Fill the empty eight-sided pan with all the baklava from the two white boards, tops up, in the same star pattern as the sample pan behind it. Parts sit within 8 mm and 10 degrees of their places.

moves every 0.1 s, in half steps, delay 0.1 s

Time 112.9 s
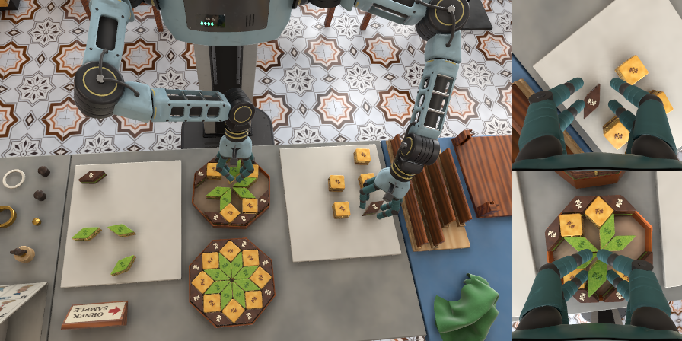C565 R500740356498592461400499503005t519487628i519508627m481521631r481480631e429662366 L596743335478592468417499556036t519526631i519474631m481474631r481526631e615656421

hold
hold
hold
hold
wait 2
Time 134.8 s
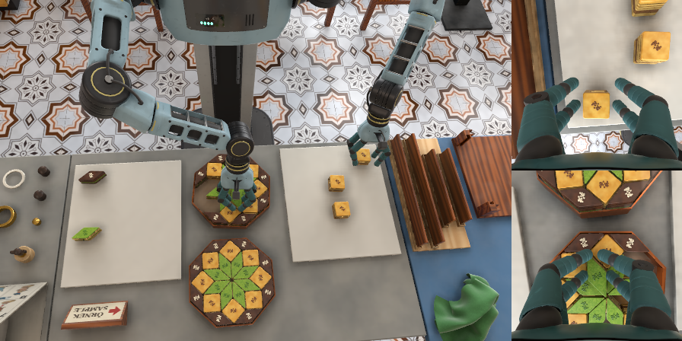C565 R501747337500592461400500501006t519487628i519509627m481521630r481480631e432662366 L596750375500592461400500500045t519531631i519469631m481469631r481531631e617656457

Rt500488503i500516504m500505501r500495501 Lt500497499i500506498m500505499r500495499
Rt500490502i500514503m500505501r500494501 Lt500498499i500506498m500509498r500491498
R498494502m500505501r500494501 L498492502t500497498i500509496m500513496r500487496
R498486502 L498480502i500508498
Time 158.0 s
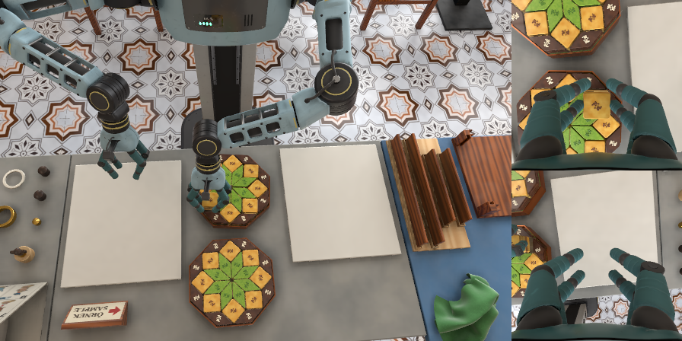C565 R431721348500592461400500502036t519474631i519526631m481526631r481474631e368651409 L482740333499592461400500502020t519520629i519484628m481473631r481527631e553667376

hold
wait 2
R504498502 L506500500
hold
hold
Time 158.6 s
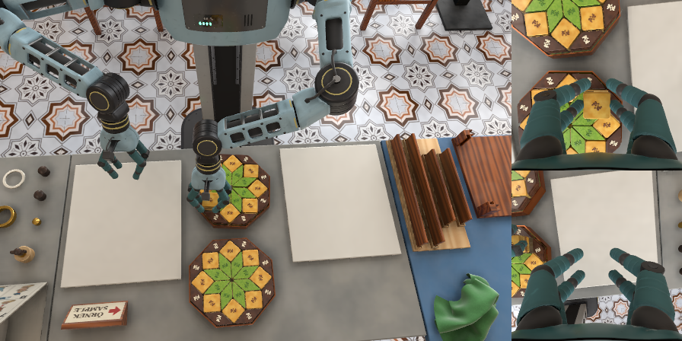C565 R431721348500592461400500502036t519474631i519526631m481526631r481474631e368651408 L483740333499592461400500502020t519520629i519484628m481473631r481527631e553667376

R504498502 L504498502
hold
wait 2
L500504504
L502510504
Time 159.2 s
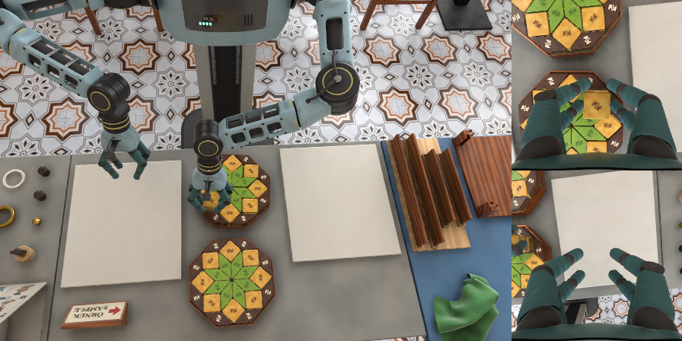C565 R432721348500592461400500502036t519474631i519526631m481526631r481474631e368650408 L483740333499592461400500502020t519520629i519484628m481473631r481527631e554667376

L502520504
L502528504
L502528504
L500524504
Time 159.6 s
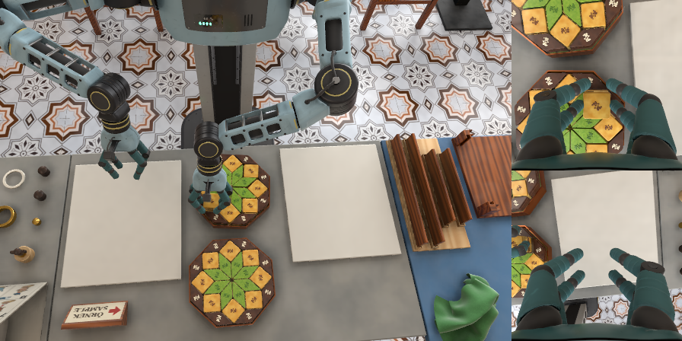C565 R432721348500592461400500502036t519474631i519526631m481526631r481474631e368650408 L483743333499592461400500502020t519520629i519484628m481473631r481527631e553668376

L502516502
L502510502
L502506502t500503501i500496501m500508498r500492498
Lt500508502i500489503m500500499r500499500
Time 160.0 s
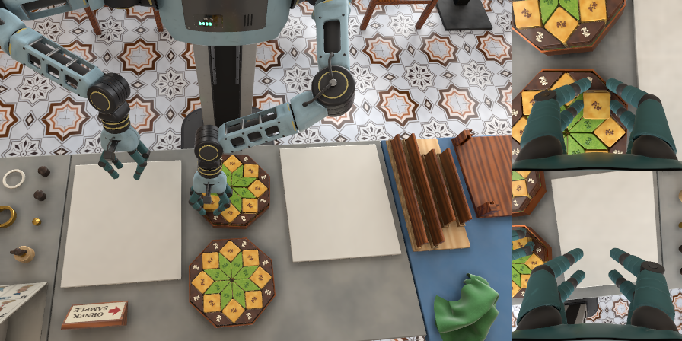C565 R432721348500592461400500502036t519474631i519526631m481526631r481474631e368650408 L483746333499592461400500502020t519520629i519484628m481473631r481527631e553670376

Lt500512502i500484503m500495500r500505500
Li500486502m500494500r500505500
L502492502m500495501r500506500
L502484502r500503500
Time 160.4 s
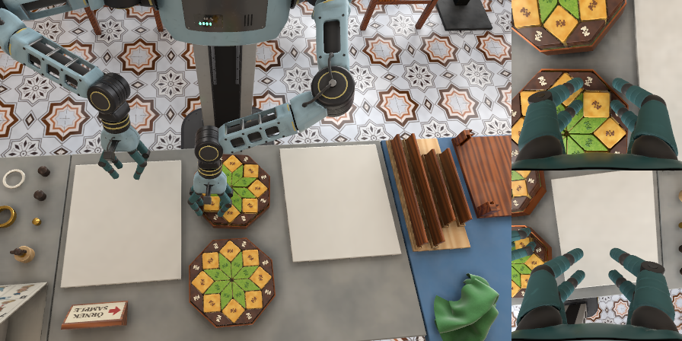C565 R432721348500592461400500502036t519474631i519526631m481526631r481474631e368650408 L483747333499592461400500502043t519530631i519472631m481470631r481530631e553670376

L502472502m500499500r500501500
L504462504
L520462507
L543466514
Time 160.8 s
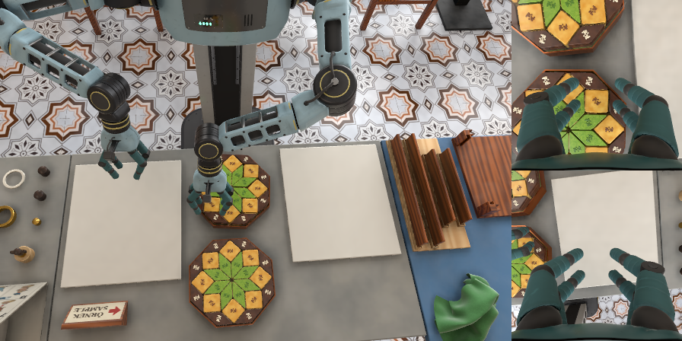C565 R432721348500592461400500502036t519474631i519526631m481526631r481474631e368650408 L483743334499592461400500502048t519532631i519468631m481467631r481533631e554669376

L575470523
L601466530
L617464536
L624462540
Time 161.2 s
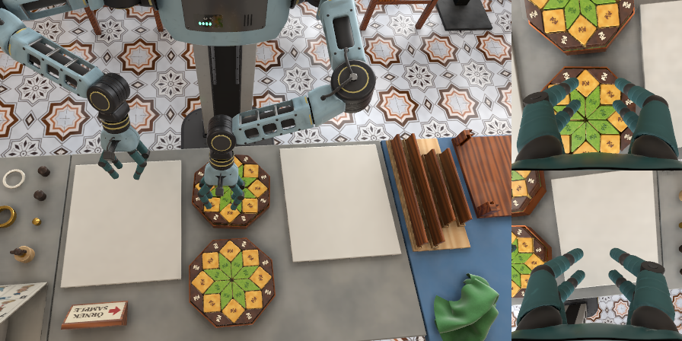C565 R432721348500592461400500502036t519474631i519526631m481526631r481474631e368650408 L493738336499592461400500502048t519532631i519468631m481467631r481533631e564665377

L626464541e618462546
L626464541
L626466541
L626466539
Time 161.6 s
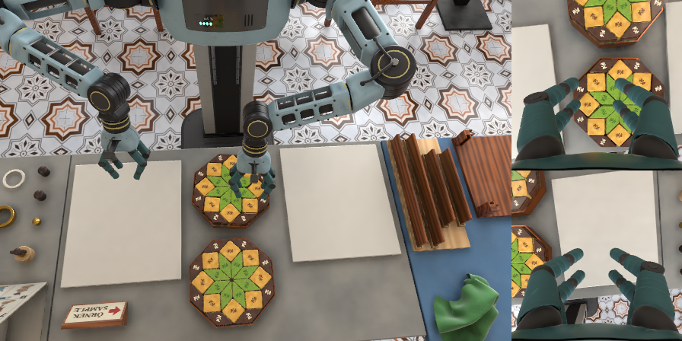C565 R432721348500592461400500502036t519474631i519526631m481526631r481474631e368651408 L512732342499592460400500503048t519532631i519468631m481467631r481533631e584659384

L626468539
L626470539
L626472539
L624472540
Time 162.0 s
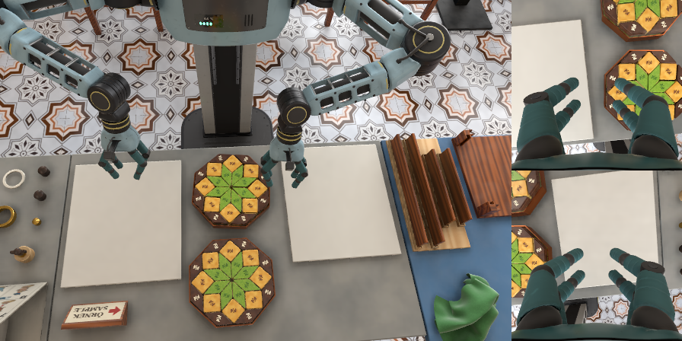C565 R432721348500592461400500502036t519474631i519526631m481526631r481474631e368651408 L532727349499592460400500503048t519532631i519468631m481467631r481533631e602655398

L624474540
L618476540
L597480532
L571486523
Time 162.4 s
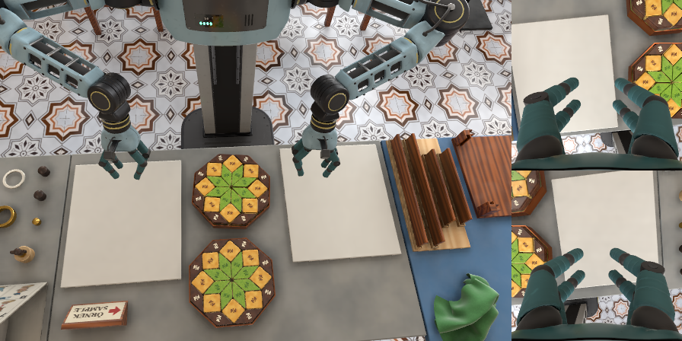C565 R432721348500592461400500502036t519474631i519526631m481526631r481474631e368651408 L552722355499592461400499503048t519532631i519468631m481467631r481533631e614654419

L543492514
hold
hold
hold
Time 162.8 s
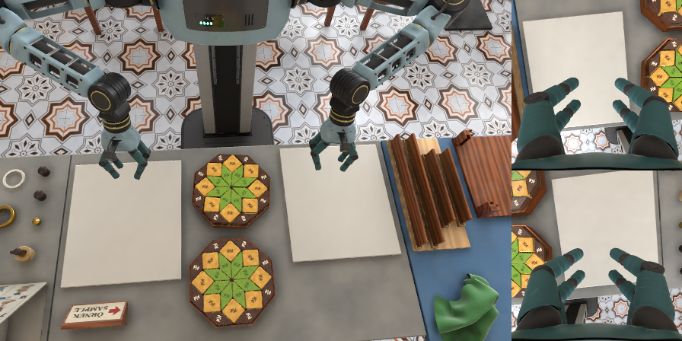C565 R432721348499592461400500502036t519474631i519526631m481526631r481474631e369651408 L561721358499592461400500503048t519532631i519468631m481467631r481533631e617655430

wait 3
L498500502
hold
L498500502
hold
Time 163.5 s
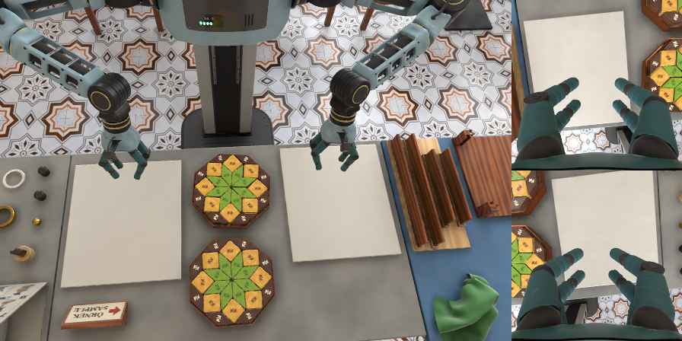C565 R432721348499592461400500502036t519474631i519526631m481526631r481474631e369651408 L561721358499592461400500502048t519532631i519468631m481467631r481533631e617655430

hold
hold
hold
hold
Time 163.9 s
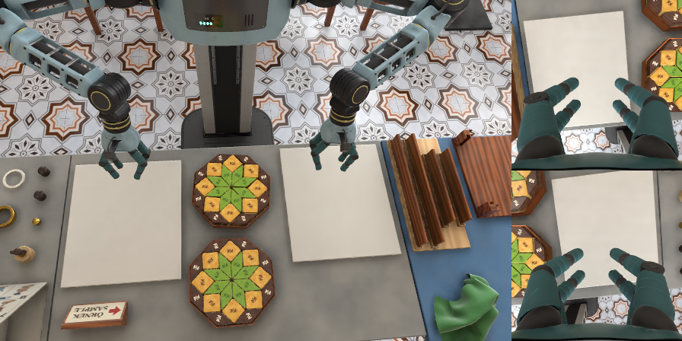C565 R432721348499592461400500502036t519474631i519526631m481526631r481474631e369651408 L561721358499592461400500502048t519532631i519468631m481467631r481533631e617655430

hold
hold
hold
hold
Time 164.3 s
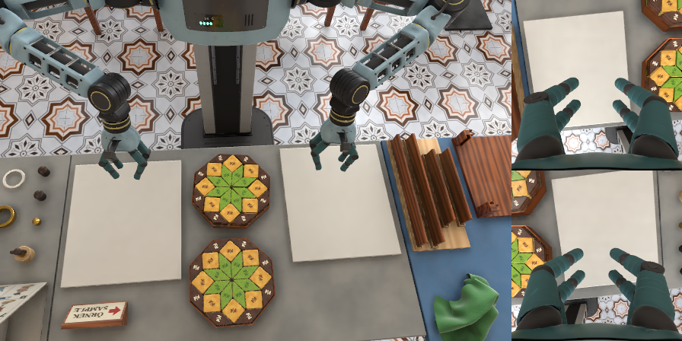C565 R432721348499592461400500502036t519474631i519526631m481526631r481474631e369651408 L561721358499592461400500502048t519532631i519468631m481467631r481533631e617655430

done
